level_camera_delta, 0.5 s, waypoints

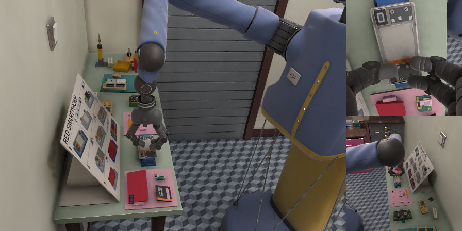R -46 748 884, 6 100 -1, 100 -6 -7, 15, tips 0 -21 161, 15 17 160, -15 16 160. Camera 800, 4 56 83, 100 -7 0

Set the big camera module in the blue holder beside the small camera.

R517501634502540504498t500503498i500500500m500500500
